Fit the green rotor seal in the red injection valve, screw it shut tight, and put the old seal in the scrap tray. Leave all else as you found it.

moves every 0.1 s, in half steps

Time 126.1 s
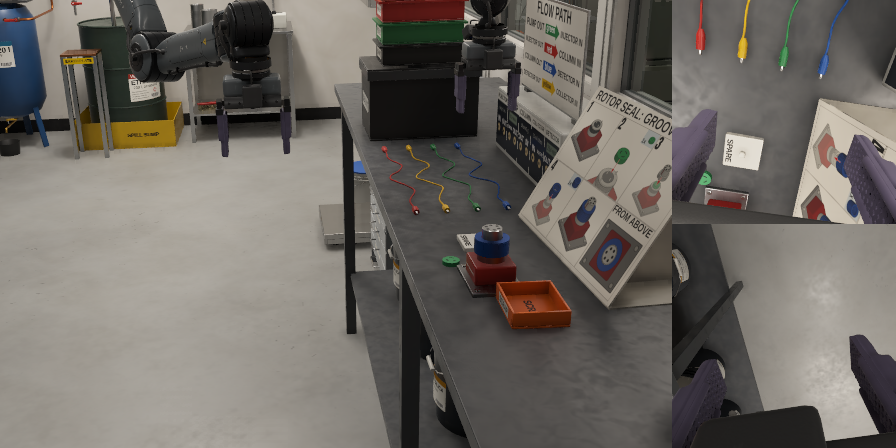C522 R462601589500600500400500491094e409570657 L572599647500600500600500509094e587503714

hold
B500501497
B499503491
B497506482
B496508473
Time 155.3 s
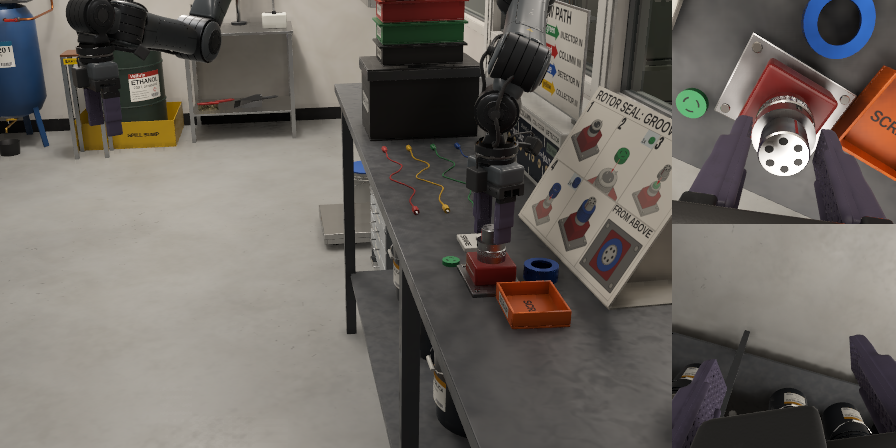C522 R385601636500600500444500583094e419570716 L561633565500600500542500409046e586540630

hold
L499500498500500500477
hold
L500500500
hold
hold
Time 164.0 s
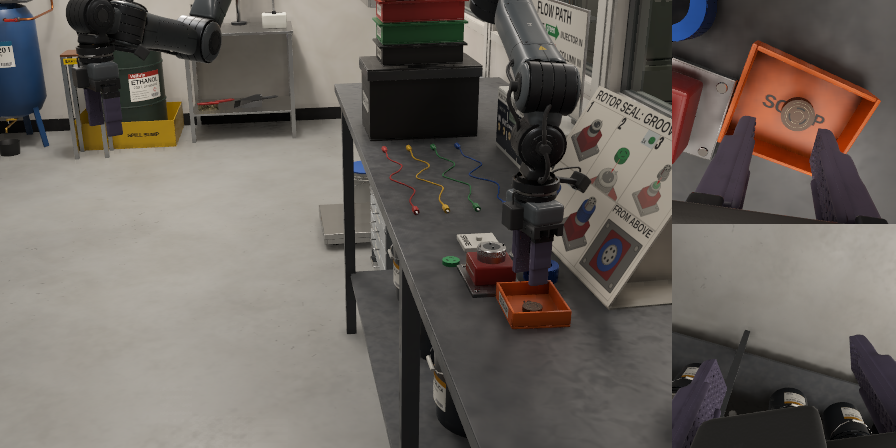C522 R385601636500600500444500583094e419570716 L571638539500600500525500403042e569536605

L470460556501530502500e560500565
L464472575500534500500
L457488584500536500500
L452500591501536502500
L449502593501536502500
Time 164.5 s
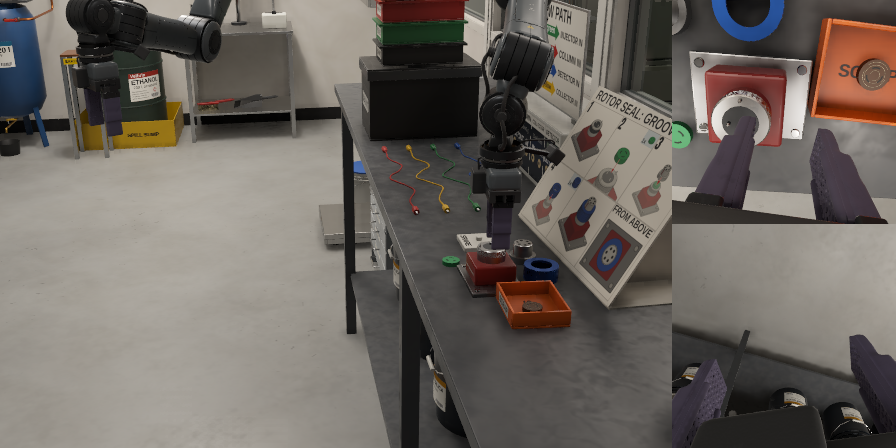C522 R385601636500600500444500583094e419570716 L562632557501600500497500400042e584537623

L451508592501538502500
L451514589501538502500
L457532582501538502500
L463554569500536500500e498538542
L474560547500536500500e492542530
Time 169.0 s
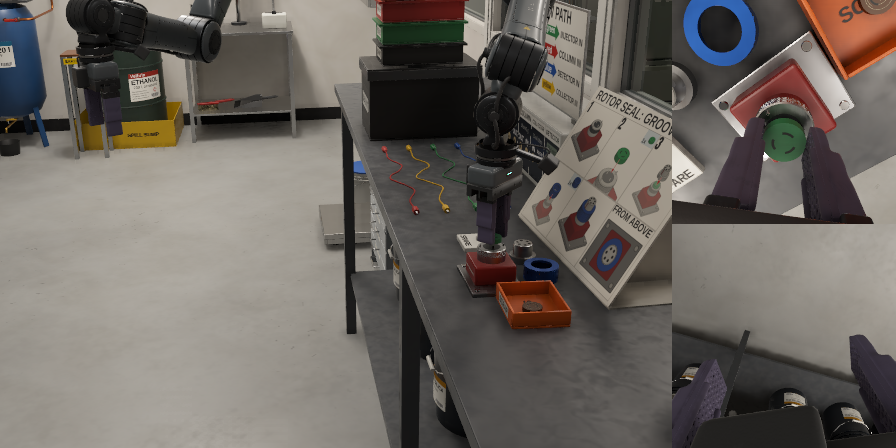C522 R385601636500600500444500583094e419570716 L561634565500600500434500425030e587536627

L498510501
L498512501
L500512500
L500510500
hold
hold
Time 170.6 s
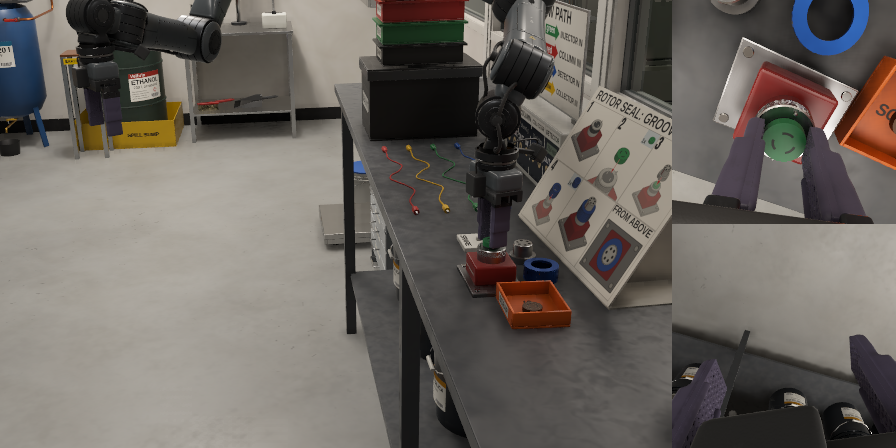C522 R385601636500600500444500583094e419570716 L561636565500600500531500405030e584544631

hold
hold
hold
L500500500500500500511
hold
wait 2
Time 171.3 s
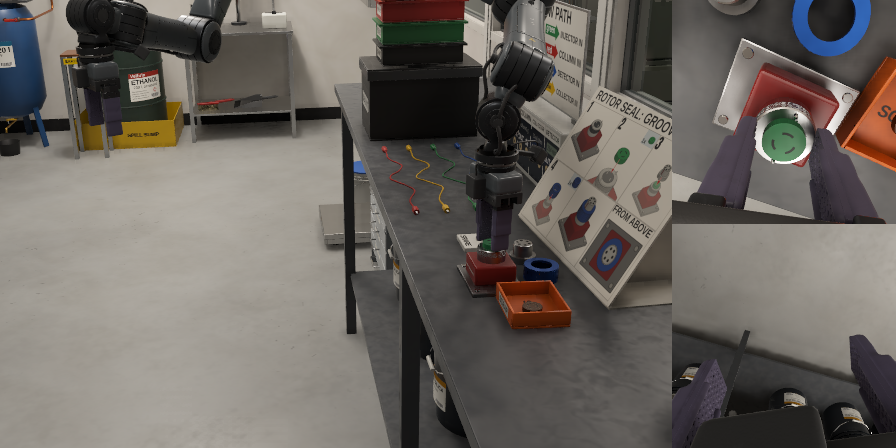C522 R385601636500600500444500583094e419570716 L562636565500600500531500405041e584544631

hold
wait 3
L500488500500498500500
L505476504500498500505
L519476521500496500500
L534488540500494500500
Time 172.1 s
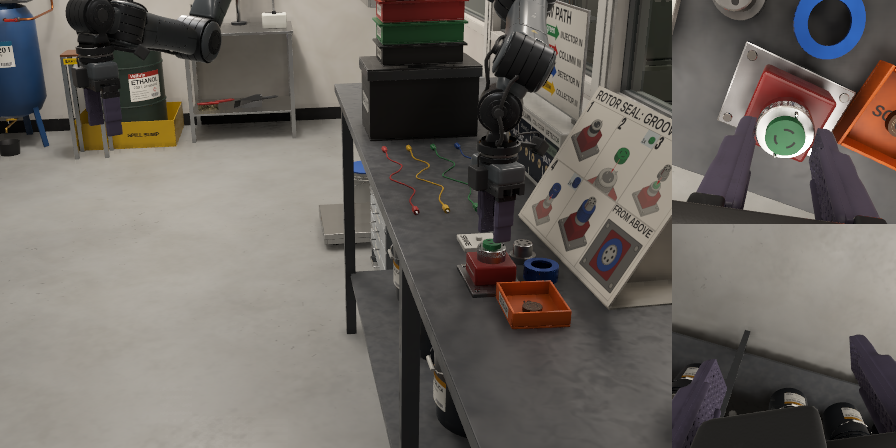C522 R385601636500600500444500583094e419570716 L563632567500600500533500406041e586543633

L547506554502494499500
L552522560500494500500
L553530562500494500500
L549532559500494500500
L538526543500492500500
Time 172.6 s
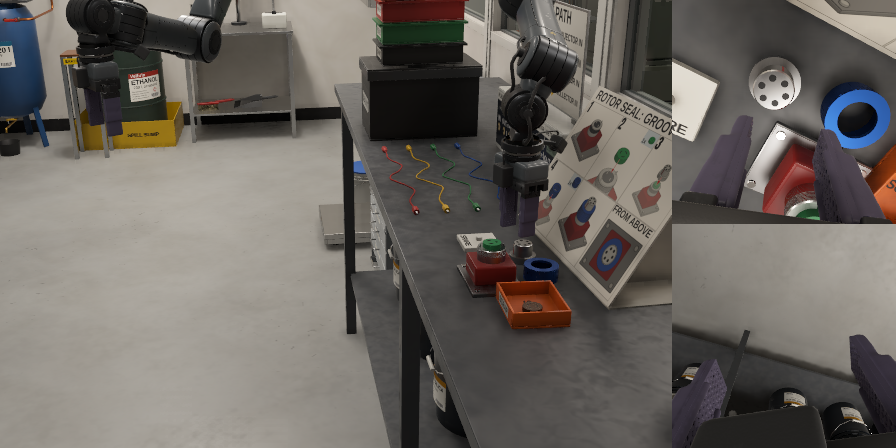C522 R385601636500600500444500583094e419570716 L577638583500600500538500408046e591543650

L525516527500494500500
L511506512500496500500
hold
L500500500
hold
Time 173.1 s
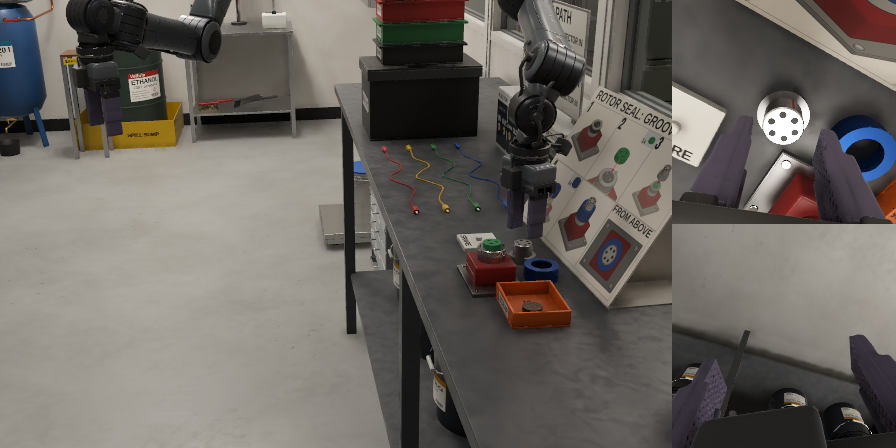C522 R385601636500600500444500583094e419570716 L580640587500600500542500409046e591544654

L500504500
L500516500
L497528499
L497536499
L500540500
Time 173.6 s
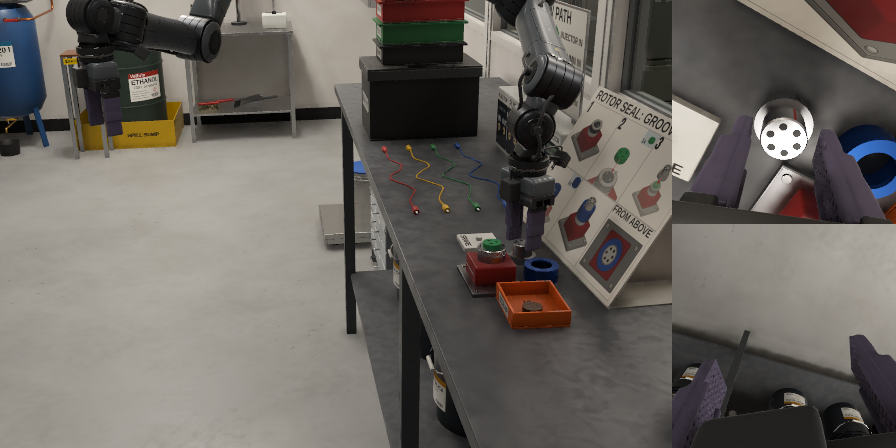C522 R385601636500600500444500583094e419570716 L580646587500600500542500409046e590546653

L501528502
L500514500e490516503
Le491514505
hold
L500500500
L500500500500500500477
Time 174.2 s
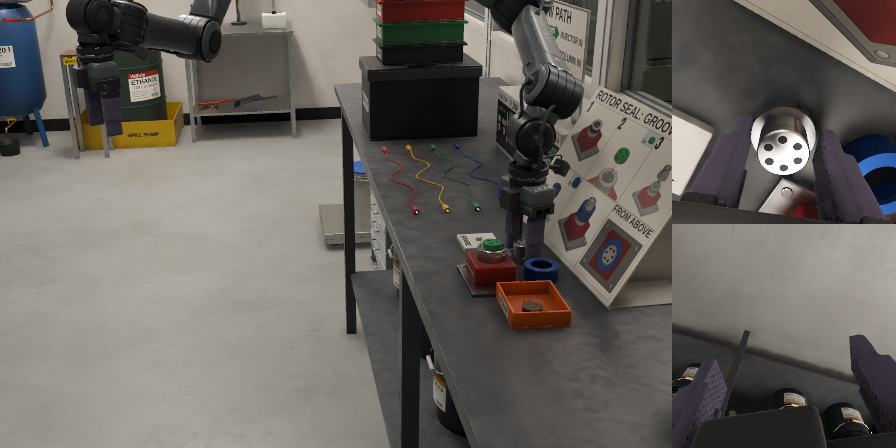C522 R385601636500600500444500583094e419569716 L580650587500600500542500409046e588549653

hold
hold
hold
hold
hold
hold
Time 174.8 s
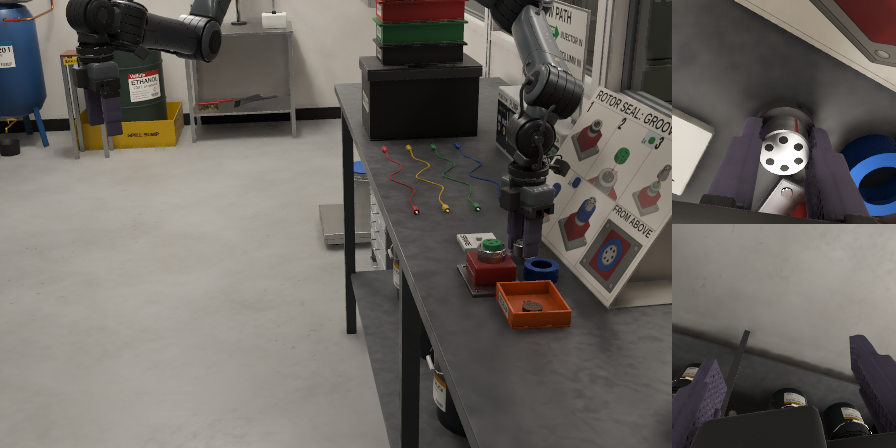C522 R385601636500600500444500583094e419570716 L580650587500600500542500409033e588549653

hold
L499480498
L494458494
L483436478500502500500
L466420460
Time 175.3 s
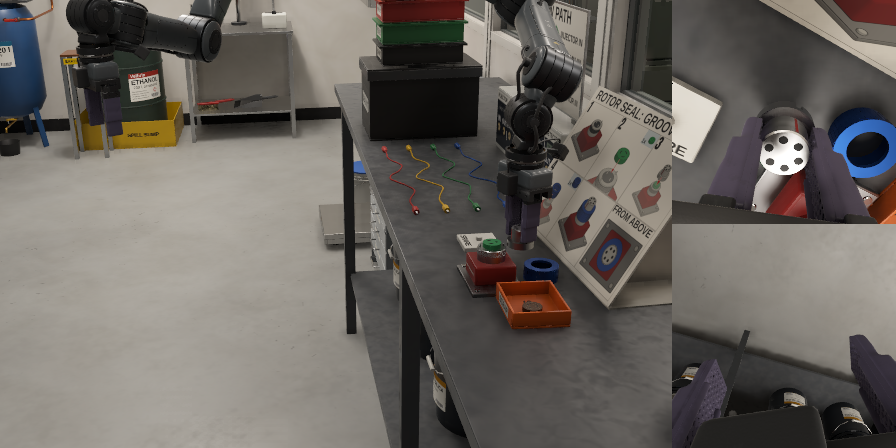C522 R385601636500600500444500583094e419570716 L577639584500600500541500409033e589546652

L453424441500502500500
L445438435500502500500e497472426
L440456430500502500500e492468417
L445474435500502500500e484478422
L462500457
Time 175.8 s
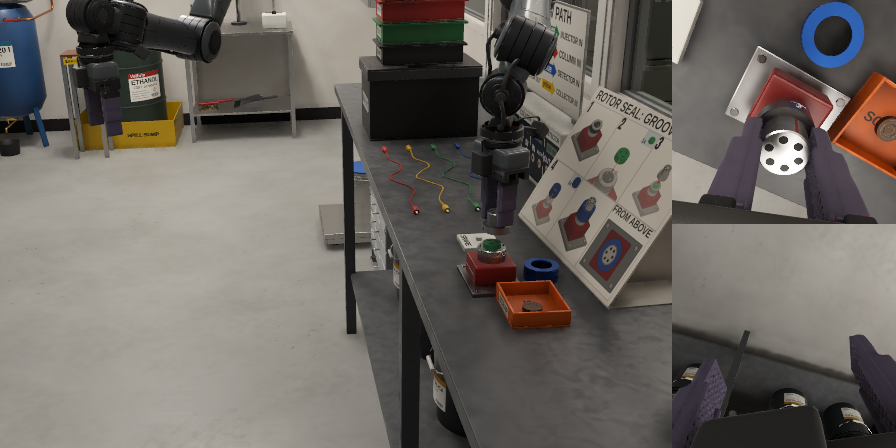C522 R385601636500600500444500583094e419570716 L564627568500600500539500408033e588539633

L482520480
L495518496
hold
hold
hold
L500502500
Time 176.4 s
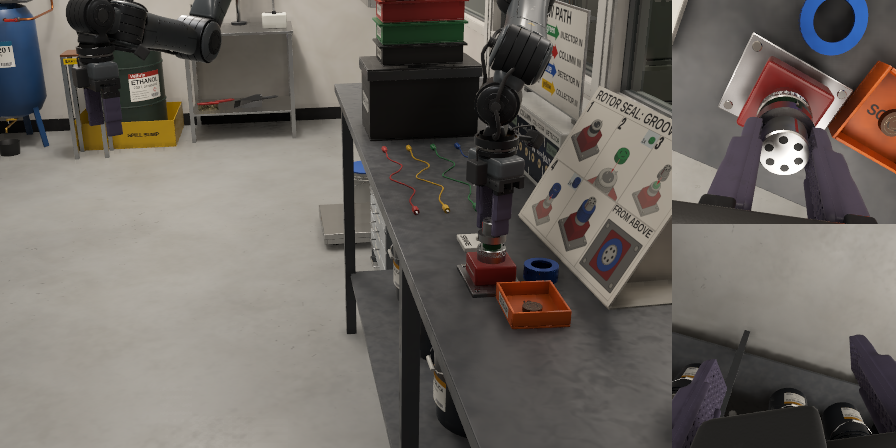C522 R385601636500600500444500583094e419570716 L561630565500600500539500408033e586540630

L501506497500502500500
L501510497
L499510498
L500508500
L501508502
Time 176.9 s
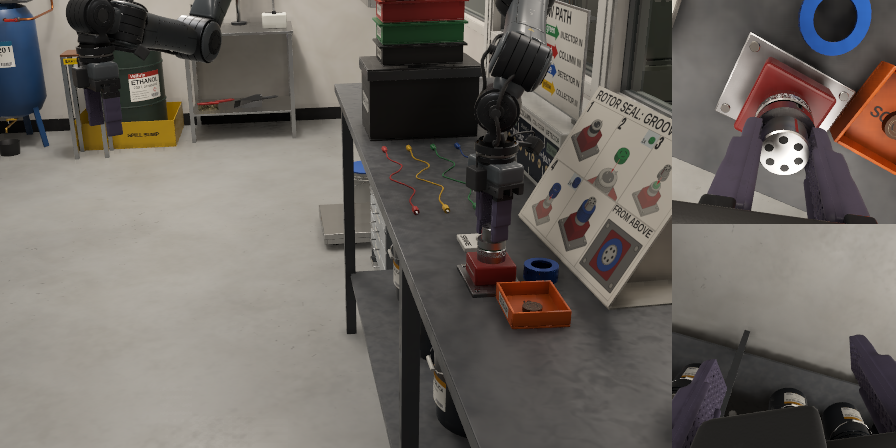C522 R385601636500600500444500583094e419570716 L561633565500600500539500408033e585541630

hold
hold
L500502500500500500513
hold
hold
hold
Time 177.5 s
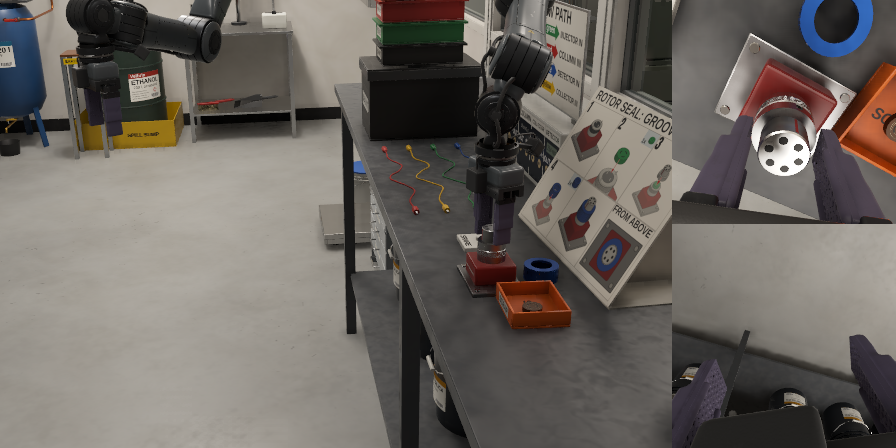C522 R385601636500600500444500583094e419570716 L561633565500600500539500408046e585542630

hold
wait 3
L500482500
L502464499
L507464501500498500500
L517476502500496500524
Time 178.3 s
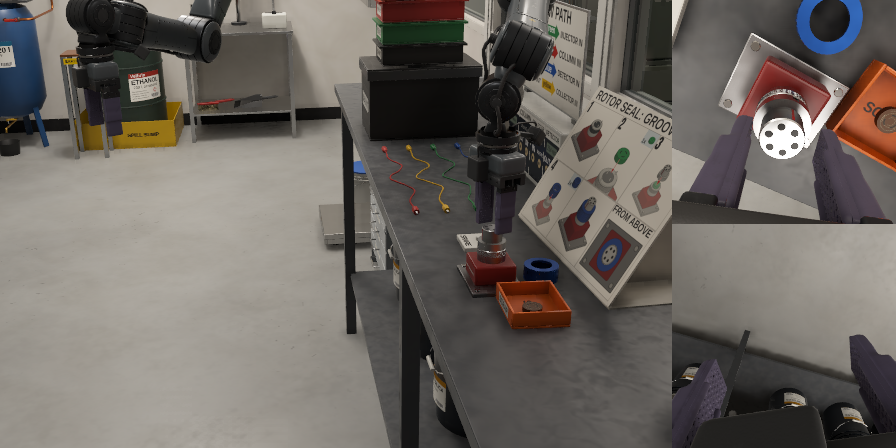C522 R385601636500600500444500583094e419570716 L562628565500600500539500408046e586540631

L541508504500496500500
L563542506500496500500
L574560509500496500500
L575560506500496500500
L559548503500496500500
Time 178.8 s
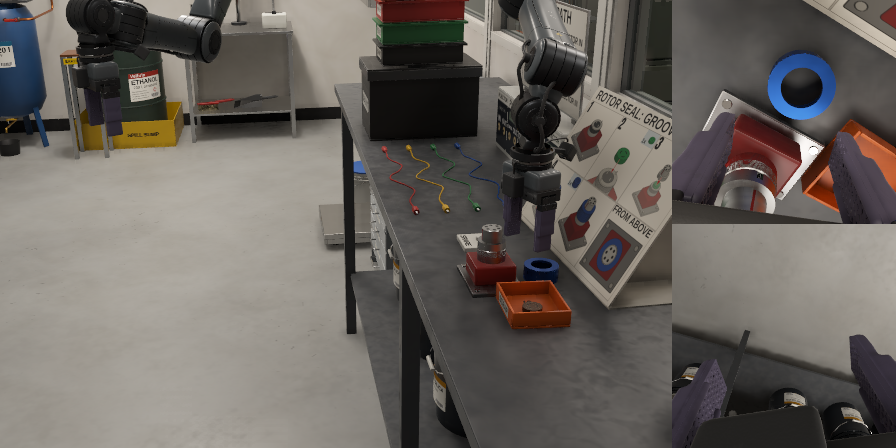C522 R385601636500600500444500583094e419570716 L578638567500600500543500410070e587541633

L539532503
L517514502499498498500
L507504501
hold
hold
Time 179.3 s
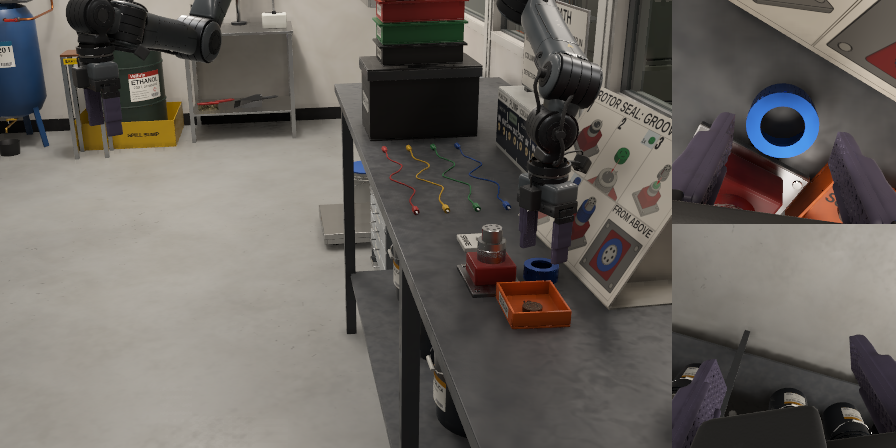C522 R385601636500600500444500583094e419570716 L584642567500600500544500410070e587542633

L498516501
L498532501
L498544501
L500544500
L500532500
